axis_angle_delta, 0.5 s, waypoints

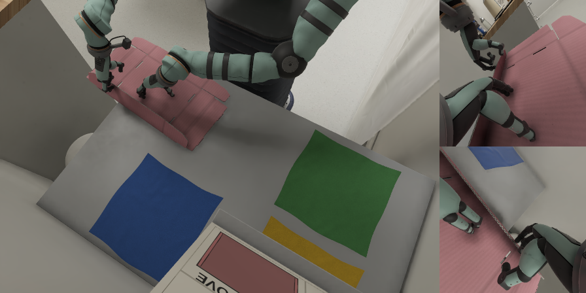R 444 -291 849, -33 0 -94, 94 1 -33, 30, tips 13 10 91, 12 70 92, 5 37 62. L 411 -166 813, 1 -2 -100, -50 87 -2, 80, tips 13 7 104, 18 -86 105, 3 -86 105. Base. Camera 718 282 1598, -30 -21 -93, -51 86 -3

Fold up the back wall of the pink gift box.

right position: -0.7 0.0 -0.5; rotation: 0.13 0.91 0.40 0.4; gripper: 2.7; thumb: 0.0 0.0 0.0; index: 0.1 -0.7 -0.2; middle: 0.0 0.0 0.1
left position: 0.0 0.3 -0.8; rotation: 0.81 0.52 0.27 1.5; gripper: 7.7; thumb: 0.1 -0.3 0.1; middle: -0.2 0.1 0.2
base: 0.0 0.0 0.0
